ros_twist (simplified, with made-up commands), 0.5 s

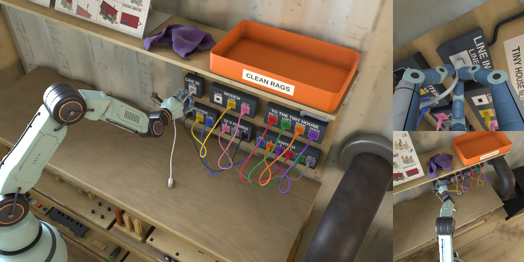R 705 -213 278, 99 1 -10, 7 -81 58, 12, tips 0 -16 145, 8 3 142, -15 8 146. Base. Camera -338 -902 1298, 61 38 -70, 52 -85 0

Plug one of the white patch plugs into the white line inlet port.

twist: {linear: {x: -0.002, y: -0.001, z: -0.002}, angular: {x: 0.00, y: 0.00, z: 0.00}}
gripper: {position: 0.010}
thumb: {thumb_x: 0.000, thumb_y: 0.011, thumb_z: 0.003}
index: {index_x: 0.017, index_y: 0.012, index_z: 0.011}
middle: {middle_x: 0.012, middle_y: -0.006, middle_z: 0.001}
cmd_vel: {linear: {x: 0.000, y: 0.000}, angular: {z: 0.000}}
